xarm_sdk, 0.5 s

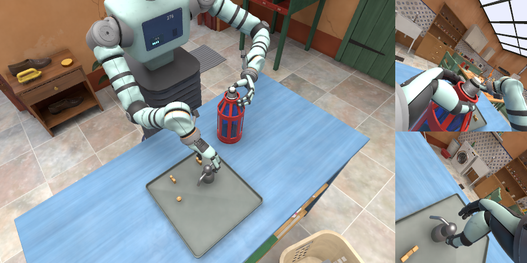R 617 -195 106, 0 0 -100, 98 22 0, 52, tips 13 7 105, 18 71 105, 4 72 105. L 515 7 210, -9 -99 -9, -100 9 0, 50, tips 13 -10 104, 18 -71 105, 4 -75 105. Base. Camera 965 -459 812, -52 35 -78, 61 79 -6
right.set_servo_cartesian([616.7, -195.1, 105.9, -179.9, -0.2, 102.7])
right.set_gripper_position(547)
right.move_thumb(12.8, 7.1, 104.5)
right.move_index(17.6, 71.4, 105.4)
right.move_middle(3.6, 71.8, 105.3)
left.set_servo_cartesian([515.1, 7.2, 210.2, -179.3, -84.9, -95.7])
left.set_gripper_position(530)
left.move_thumb(13.2, -10.1, 104.4)
left.move_index(17.7, -71.2, 105.2)
left.move_middle(4.0, -74.8, 104.9)
base.move(0.0, 0.0, 0.0)

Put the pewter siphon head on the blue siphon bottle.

right.set_servo_cartesian([618.0, -195.7, 74.7, -180.0, -0.2, 102.7])
right.set_gripper_position(407)
right.move_thumb(12.9, 14.3, 104.6)
right.move_index(17.5, 64.0, 105.4)
right.move_middle(3.6, 64.4, 105.3)
left.set_servo_cartesian([515.3, 7.5, 210.0, -181.3, -85.0, -93.7])
left.set_gripper_position(375)
left.move_thumb(18.1, -51.8, 89.5)
left.move_index(17.3, -42.3, 99.2)
left.move_middle(4.0, -58.1, 101.9)
base.move(-0.1, 0.1, 0.0)
